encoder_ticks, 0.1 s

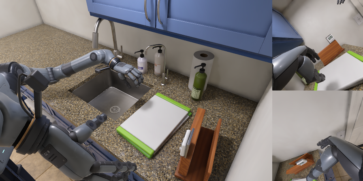R joints 55 91 -11 115 -97 91 -47, 521 -229 441, 62 56 -55, 37 -83 -42, 96, tips 17 -13 122, 29 106 123, 6 107 125, -18 107 121. L joints 5 51 7 116 88 -51 -29, 591 273 180, 42 -38 -82, -60 57 -57, 53, tips 17 -12 124, 27 -82 125, 6 -81 125, -16 -82 121. Torso joints 916. Camera 561 -446 764, 4 76 -65, 99 -10 -5
2679,3087,1919,3355,942,3079,1513,96,17,-13,122,29,106,123,6,107,125,-18,107,121,2110,2625,2132,3362,3044,1472,1716,53,17,-12,124,27,-82,125,6,-81,125,-16,-82,121,916

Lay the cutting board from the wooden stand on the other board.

2682,3086,1917,3354,942,3081,1512,96,17,-13,122,29,106,124,6,107,125,-18,107,121,2125,2643,2131,3366,3040,1459,1745,81,17,4,124,28,-97,125,6,-98,125,-17,-98,121,916
